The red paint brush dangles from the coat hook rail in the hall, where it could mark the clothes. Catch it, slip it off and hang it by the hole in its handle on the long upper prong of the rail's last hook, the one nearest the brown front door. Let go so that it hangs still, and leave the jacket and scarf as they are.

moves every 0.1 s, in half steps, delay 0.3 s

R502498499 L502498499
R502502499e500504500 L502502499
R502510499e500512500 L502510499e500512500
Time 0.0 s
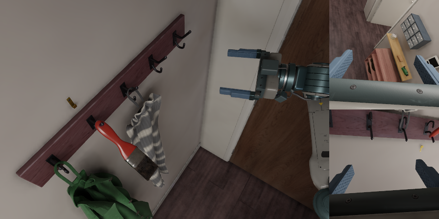C556 R535613351405511531471516406110e633671377 L568617081417550474451457576110e681648080

R502524499e500526500 L502524499e500526500
R500538500e498542501 L500538500e500540500
R500552500e480564505 L500552500e497556495
R500560500e455584511 L500560500e494566490
R500558500e463578509 L500558500e495562491
R500554500e480564505 L500554500e497556495
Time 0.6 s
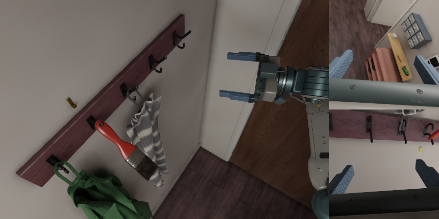C556 R535618350405511531471516406110e632678377 L569622081417550474451457576110e681654080

R500550500e496554500 L500550500e500552500
R504550500e491556501 L504550500e499552498
R504546500e502548499 L504548500e501548502
R504548500e498552501 L503548498e500550500
R503548501e500550500 L502548499e500550500
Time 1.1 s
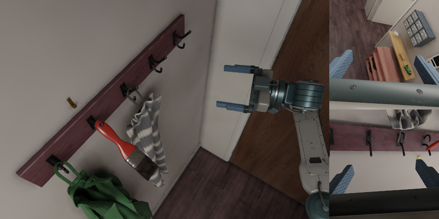C556 R535631351405511531471516406110e626693378 L568634081417550474451457576110e680667078

R500548500e509546499 L502546499e501548502
R500548500e504548500 L500550500e501550502
R500548500e512544497 L500548500e502548503
R503550501e502552499 L502550499e500552500
R502550499e502552499 L502550499e501552502
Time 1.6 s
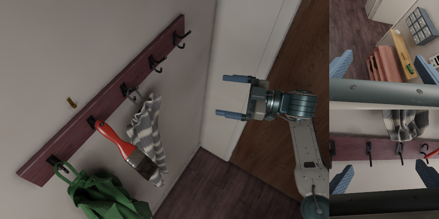C556 R535642351405511531471516406110e627704378 L568645081417550474451457576110e680678078

R502550499e502550499 L502550499e501552502
R502542499e531530493 L500544500e505542509
R500532500e553508486 L500532500e509528515
hold
R504504500
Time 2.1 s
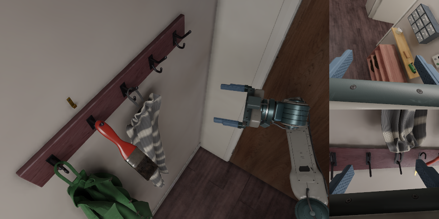C556 R535653350405511531471516406110e628714378 L568656081417550474451457576110e680689078

hold
hold
hold
hold
R492486491494488506460
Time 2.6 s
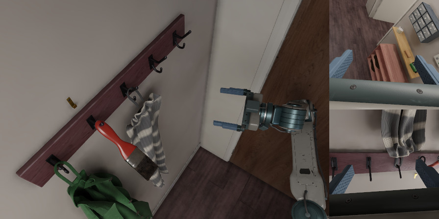C556 R536656351405511531471516406110e634714377 L569659081417550474451457576110e681690080

R484472482487474510500
R472456473478458518500
R463446467474448523500
R455438462468440529500
R454432460468438532500
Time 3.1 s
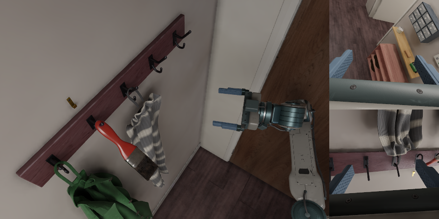C556 R534653349403509522479511403110e632715377 L568660080417550474451457576110e681690080

R456430459465438535500 L500500500
R461430460465440538500
R466432460462442542500
R470436462462442542500e415544499
R473440467459446544500e437534497
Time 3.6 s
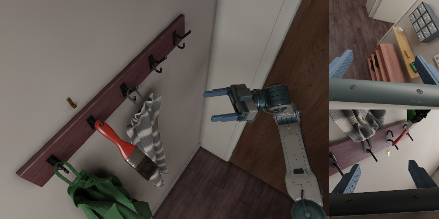C556 R524640341403488478523488403070e617723379 L568660081417550474451457576110e681691080

R477444474456450543500e421544490
R485448479453454546500e387564481
R486452481450456545500
R482458483447460544500
R483462484444462542500
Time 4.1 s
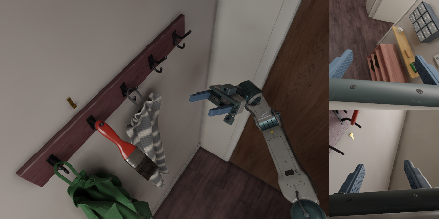C556 R518627334428450452565476428070e597734377 L568660081417550474451457576110e681691080

R484466486440466540500
R488468488438468536500
R490472492442474529500
R491478494449478520500
R491480494453482515500
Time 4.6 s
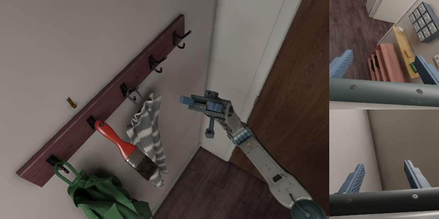C556 R514619331462414465589476461070e566749364 L568660081417550474451458576110e681691080

R485482495445480510500
R479480497437478508500
R469482496428476502500
R463484490425476497500
R461486486425476490500
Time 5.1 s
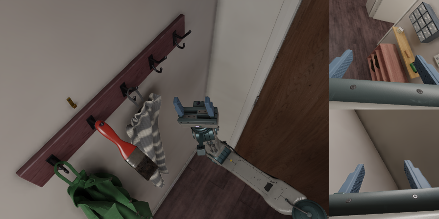C556 R511615330478403499597478486070e542755342 L569660081417550474451457576110e681691080

R459488488425476485500
R458492489426476480500
R455496488429474476500
R452500483429474473500
R448504480430474470500
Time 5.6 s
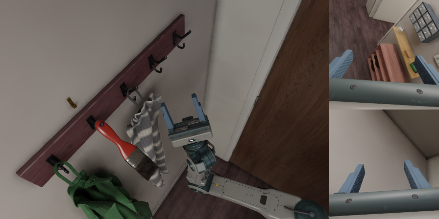C556 R502612327468417545595473517070e521746307 L568660080417550474451457576110e681691080

R445506475431474468500
R445510473431476468500
R443512469431476468500
R444516466431478468500
R442518463430478466500
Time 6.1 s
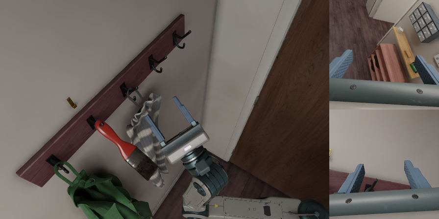C556 R490613322442457570582471550070e516723283 L568660080417550474451457576110e681691080

R444522462430480466500
R445522461431484468500
R450522461436486469500
R460518466445488473500
R470516474456490478500
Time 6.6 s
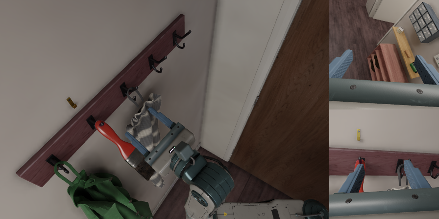C556 R477616313427511568566484574070e522698275 L568660080417550474451457576110e681691080

R482510485473494486500
hold
hold
hold
hold
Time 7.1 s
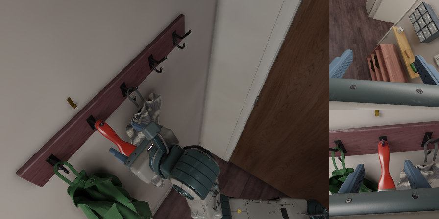C556 R470620306428545553559499581070e528683276 L568660080417550474451457576110e681691080

hold
R505498504
R501500506498500501480
R491508515
R479516527
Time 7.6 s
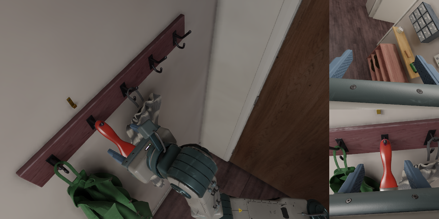C556 R469620306428545553559499581070e528683276 L568660080417550474451457576110e681691080

R468524536499500498500
R461528543
R456532546499498498500
R455534545497498499500
R458532542
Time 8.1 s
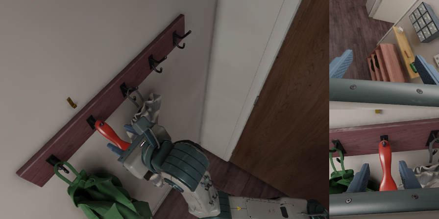C556 R464624311428546552559500581050e527685279 L568660080417550474451457576110e681691080

R461526536
R467522530
R474516526
R481512519
R490508514
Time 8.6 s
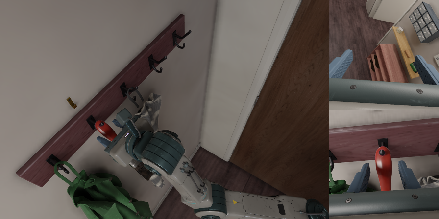C556 R454631318428547551558500581050e526689284 L568660080417550474451457576110e681691080

hold
R500500504
hold
R504498502500500500460
R504498502500500500460
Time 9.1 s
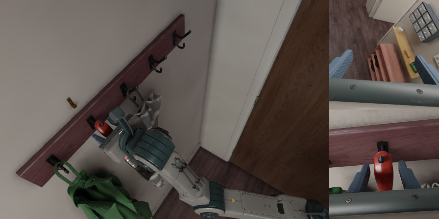C556 R451633321428547551558501581050e525690286 L568660080417550474451457576110e681691080

R504498502500500500460
R502498503500500500460
R502498503500500500490
R502498503500500500490
R502498503500500500490
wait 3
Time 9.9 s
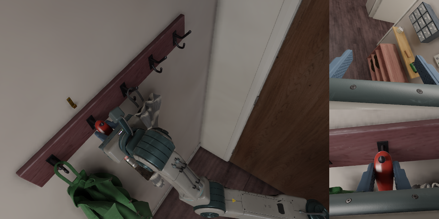C556 R451633321428547551558500581030e526690286 L568660080417550474451457576110e681691080

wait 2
R507490500495500496500
R514482496493500493500
R521472492493500493500
R523466488
R525464487
R523464488
R526464489
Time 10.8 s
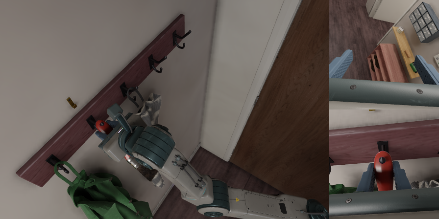C556 R453630319430552550558500581030e529683285 L568660080417550474451457576110e681691080

R531462493
R549464510502500503500
R569470535504500507500
R584482568507502512500
R592492591509502511500
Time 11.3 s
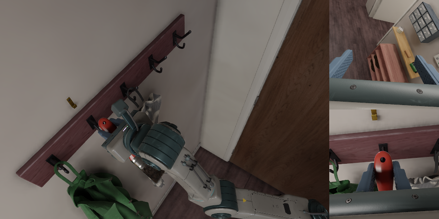C556 R459622317430551550558501581030e533677283 L568660080417550474451457576110e681691080

R592498608509502511500
R593500612507500507500
R590502611503500505500
R589500610
R587498611
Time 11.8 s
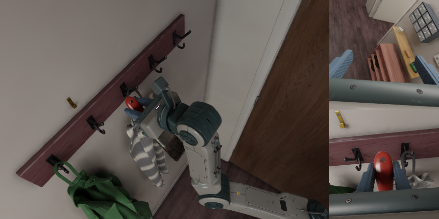C556 R477620334426542553558500581030e529685295 L568660080417550474451457576110e681691080

R587498611
R586498612
R584500613
R584500613
R584500613498500497500
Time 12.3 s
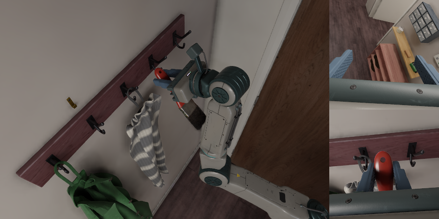C556 R495620358426541553558501581030e534686312 L568660080417550474451457576110e681691080

R581500612497502495500
R575498609493502493500
R565500601492502491500
R554500591492500491500
R540500576494500490500
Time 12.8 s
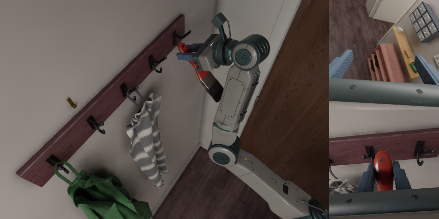C556 R511620383427544552559501581030e545682327 L568660081417550474451457576110e681691080

R530502564495500491500
R516506544
R508510528
R502508515
hold
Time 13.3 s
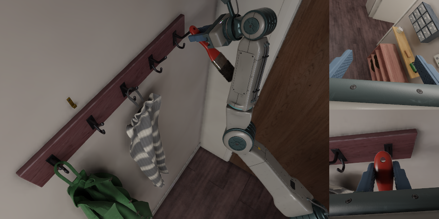C556 R519621400430552550558501581030e556674334 L568660081417550474451457576110e681691080

hold
hold
hold
hold
hold
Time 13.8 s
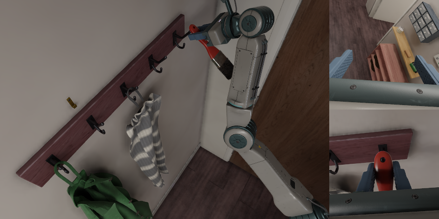C556 R519623402431552550559501581030e556675335 L568660081417550474451457576110e681691080

R504496500
hold
R506494499
R505496497
hold
hold
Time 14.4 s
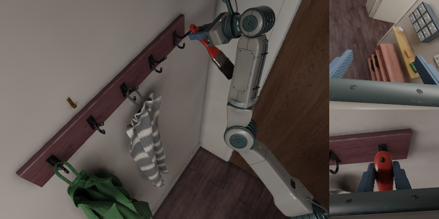C556 R519622402431552550559501581030e557675335 L568660081417550474451457576110e681691080

hold
R500500500
R499502498
R498504501
R497506502
R496508505
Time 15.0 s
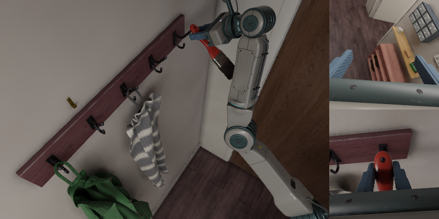C556 R519622401431552550559501581030e556675335 L568660081417550474451457576110e681691080

R496510505
R496510505
R499508506
R499508506
R498508504
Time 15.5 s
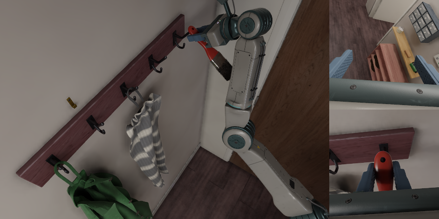C556 R517625402430552550559500581030e555677336 L568660081417550474451457576110e681691080

R494510506
R493510507
R493510507
R494510506
R494510506
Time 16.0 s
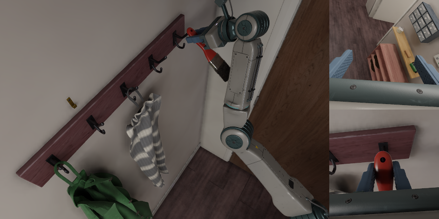C556 R516627403431552550559501581030e554680337 L569660080417550474451457576110e681691080

R494510506
R494508506
R496508505
R496510505
R494512506
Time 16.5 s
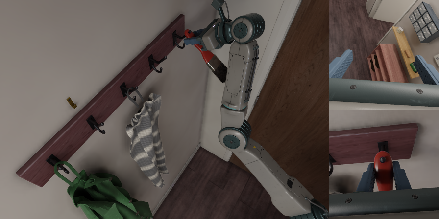C556 R515629404431552550559501581030e553682338 L568660081417550474451457576110e681691080

R494510506
R498508504
R498506504
R498508504
hold
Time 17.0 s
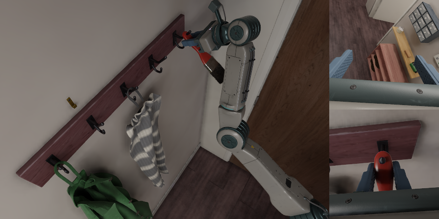C556 R513632405431552550559501581030e552685339 L568660081417550474451457576110e681691080

R501502502
hold
R503498498
hold
R503498498500500500530
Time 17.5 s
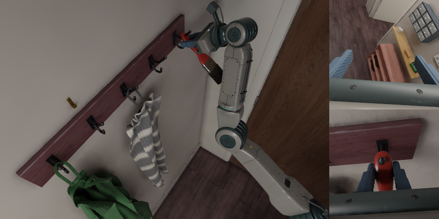C556 R512634406431552550559501581030e552687340 L568660081417550474451457576110e681691080

hold
hold
hold
R504496500
hold
hold
